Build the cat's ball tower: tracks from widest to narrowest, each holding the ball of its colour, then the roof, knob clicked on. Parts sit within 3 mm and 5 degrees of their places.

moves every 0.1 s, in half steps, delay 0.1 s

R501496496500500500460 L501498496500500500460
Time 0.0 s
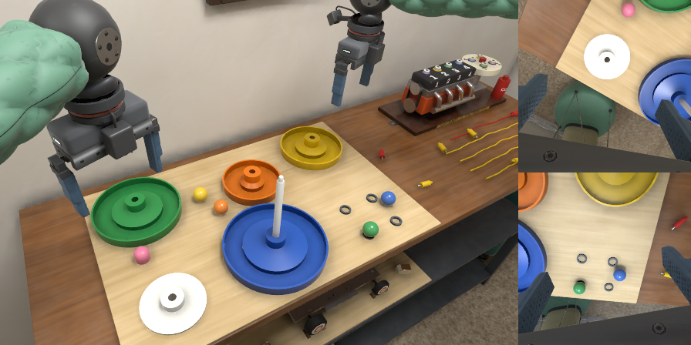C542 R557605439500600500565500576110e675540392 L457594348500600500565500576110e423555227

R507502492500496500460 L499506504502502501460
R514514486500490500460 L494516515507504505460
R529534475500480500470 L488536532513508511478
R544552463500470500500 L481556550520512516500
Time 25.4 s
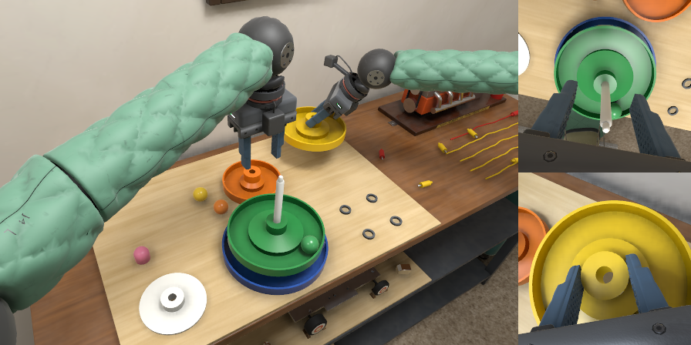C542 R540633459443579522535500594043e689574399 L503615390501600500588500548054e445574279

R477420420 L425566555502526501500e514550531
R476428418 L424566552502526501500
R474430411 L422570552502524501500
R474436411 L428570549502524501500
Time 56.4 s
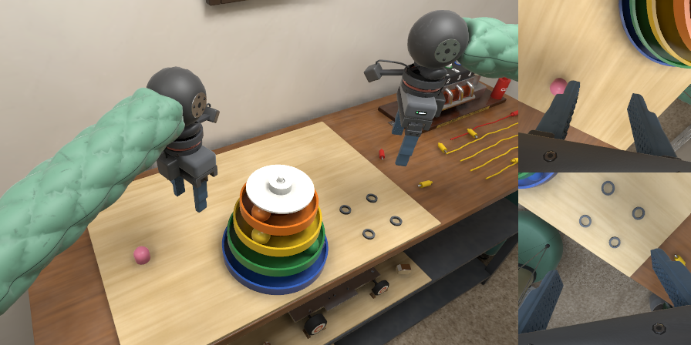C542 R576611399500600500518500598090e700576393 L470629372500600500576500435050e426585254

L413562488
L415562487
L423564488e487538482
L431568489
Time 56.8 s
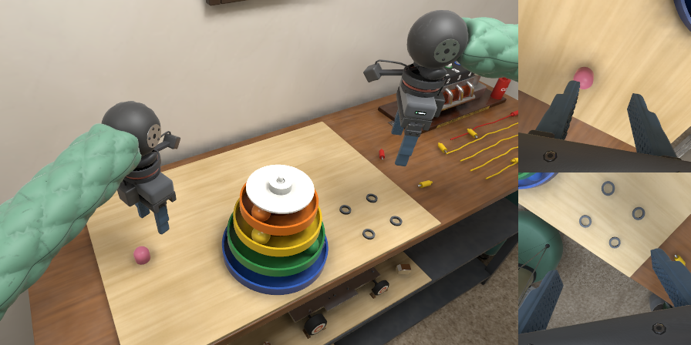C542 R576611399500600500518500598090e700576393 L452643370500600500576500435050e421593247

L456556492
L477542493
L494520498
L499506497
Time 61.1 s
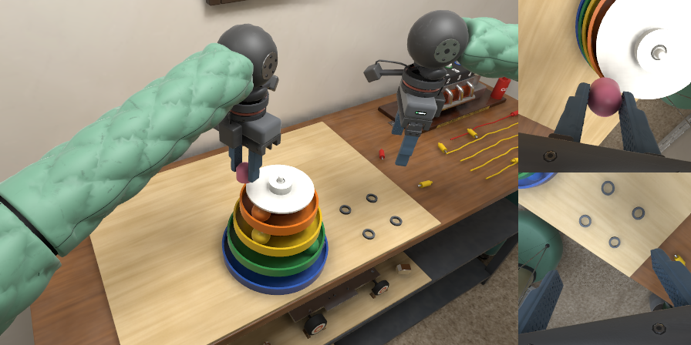C542 R576611399500600500518500598090e700576393 L506609377499600500576500435030e439572271

L573492506e535498543
L544502502e523506530
L520504499501500498500e511512517
Le506508511
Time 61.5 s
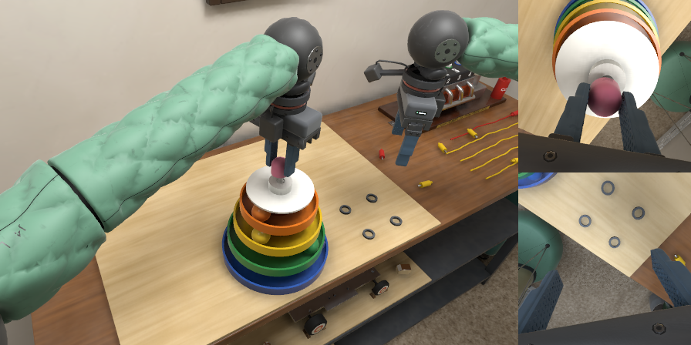C542 R576611399500600500518500598090e700575393 L517609379500600500576500435030e444571276

hold
hold
L501508498
L501518498
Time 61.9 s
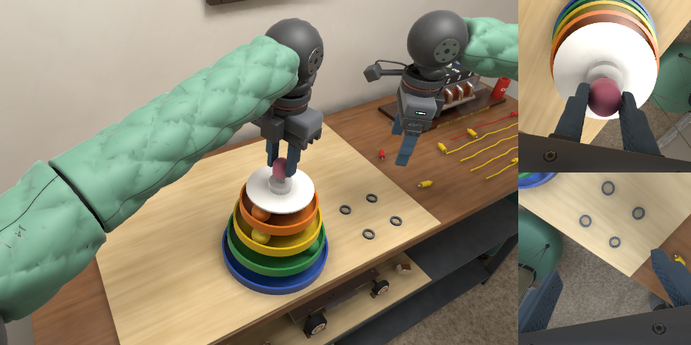C542 R576611399500600500518500598090e700576393 L517610379500600500576500435030e444571276

L501524498
L499522497
L501522496
L501520496
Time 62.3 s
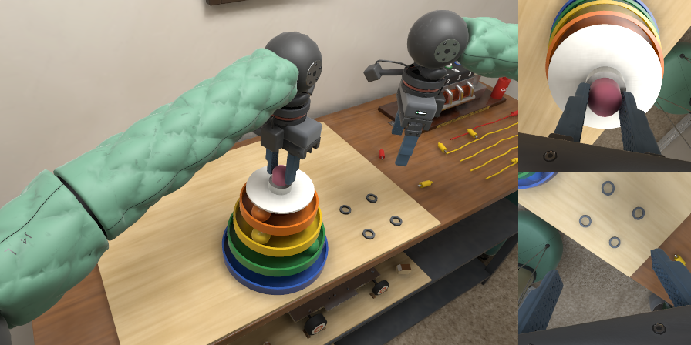C542 R576611399500600500518500598090e700575393 L517614379500600500576500435031e443574277

L501526498
L501532498
L501534498
hold
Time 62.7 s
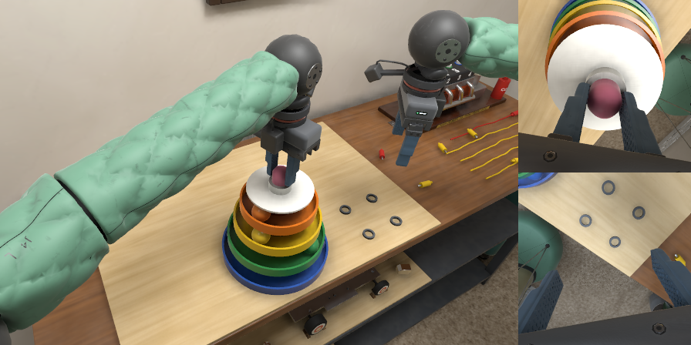C542 R576611399500600500518500598090e700575393 L517615379500600501576501435032e443574277

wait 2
L501514498
L501508498
L501500498
L501494498e508494507
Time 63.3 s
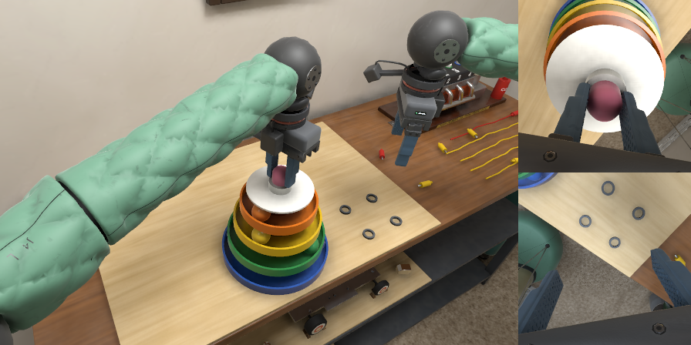C542 R576611399500600500518500598090e700575393 L517615379500600500576500435031e443575277

L501492498e506498507
Le504502506
hold
hold
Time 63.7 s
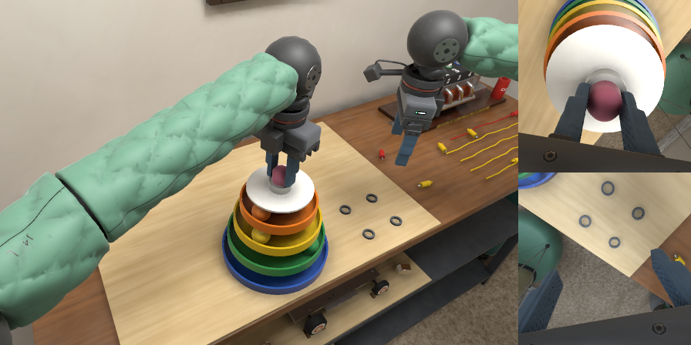C542 R576611399500600500518500598090e700576393 L517615379500600500576500435031e443574277

L501496496
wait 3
L501496496
hold
hold
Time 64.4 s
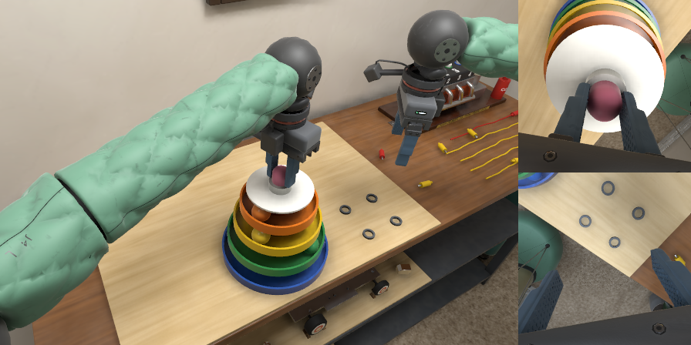C542 R576611399500600500518500598090e700576393 L517615379500600500576501435031e443574276

hold
L501496496500500500500
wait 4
L501496496500500500515
hold
hold
L499498497
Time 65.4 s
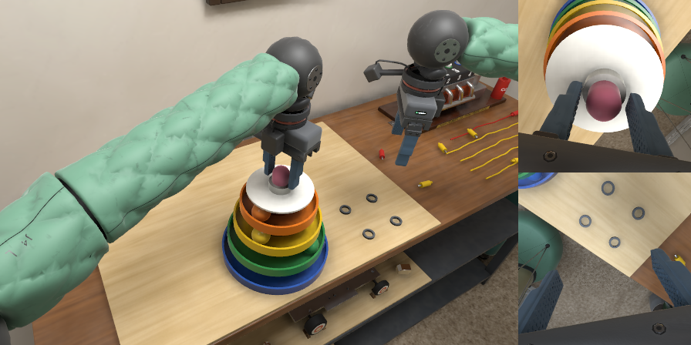C542 R576611399500600500518500598090e700576393 L517615379500600500576501435046e443574277

L499490497
L499474497
L498452495500500500540
L494432487500500500540
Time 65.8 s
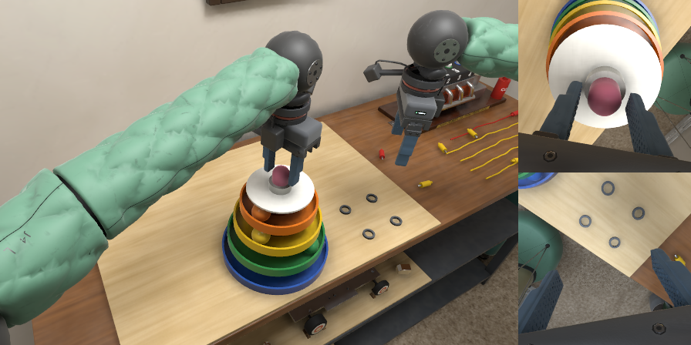C542 R576611399500600500518500598090e700576393 L517612379500600500576500435056e444573276

L485422473500500500523e499468485
L474424451e485470466
L462434432e471480452
L457444423e464486443
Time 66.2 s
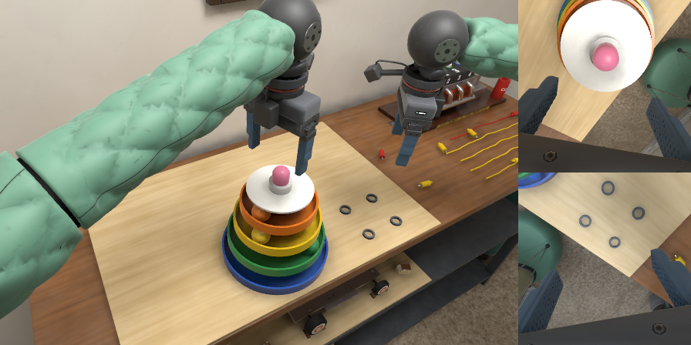C542 R576611399500600500518500598090e700575393 L512596370500600500576500435090e440565268

L454450420e466468431
L457456421e474450423
L464460433e480460435
L474470451e485486460
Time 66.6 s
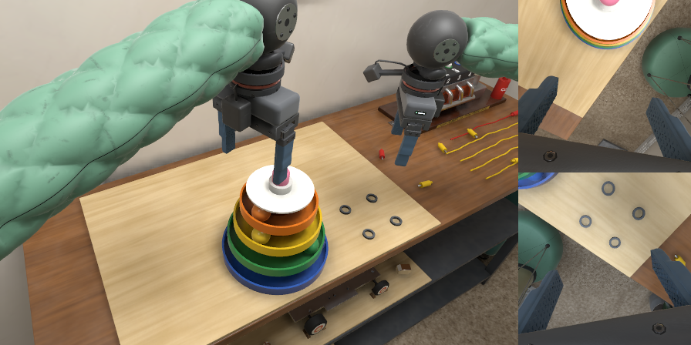C542 R576611399500600500518500598090e700576393 L503587354500600500576500435090e433556251

L482484469
L492494486
hold
hold
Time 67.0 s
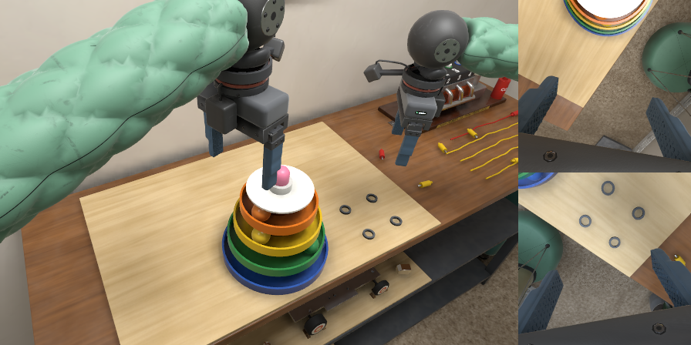C542 R576611399500600500518500598090e700576393 L500585351500600500576500435090e432555248

hold
hold
hold
hold
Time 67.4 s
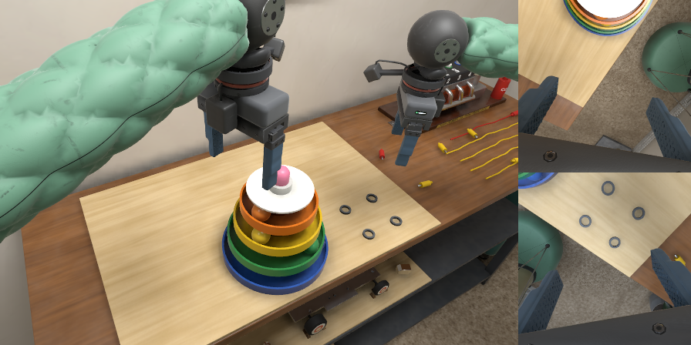C542 R576611399500600500518500598090e700576393 L500585351500600500576500435090e432555248

hold
hold
hold
hold
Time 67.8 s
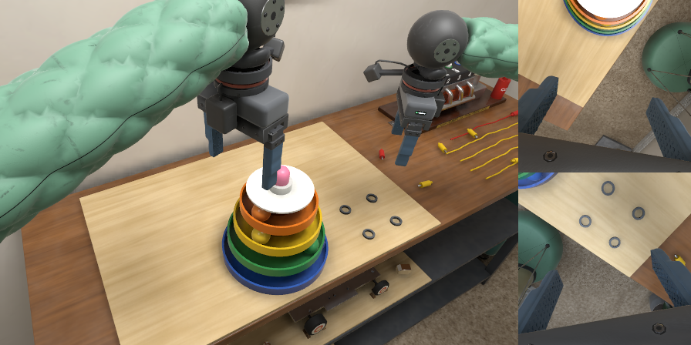C542 R576611399500600500518500598090e700576393 L500585351500600500576500435090e432555248

hold
hold
hold
hold
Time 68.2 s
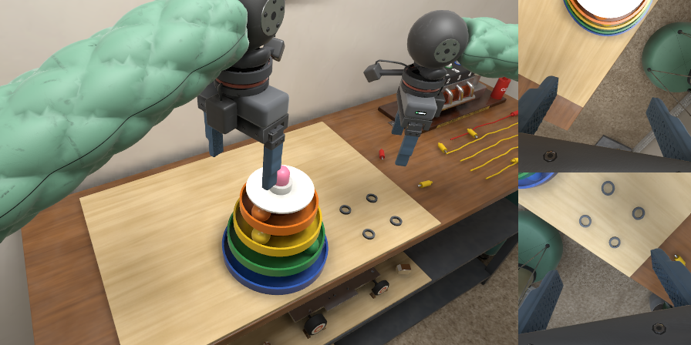C542 R576611399500600500518500598090e700576393 L500585351500600500576500435090e432555248

done
